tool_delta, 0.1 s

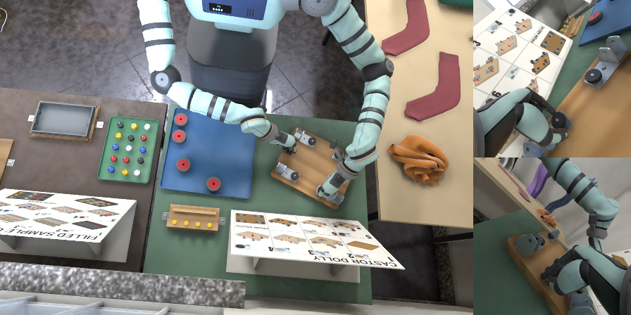R 240 1039 391, 25 96 -9, 91 -27 -32, 0, tips 11 40 100, 20 39 104, 2 42 104. L 348 1029 246, 1 100 1, 57 -2 82, 19, tips 14 -17 104, 12 -62 105, 6 -36 59. Base. Camera 1065, 6 94 32, 100 -6 0

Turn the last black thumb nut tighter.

R499495512502500500500t498496501i500501501m500500502 L500498500501501449499t499499500i500500500m500500503 B500500500
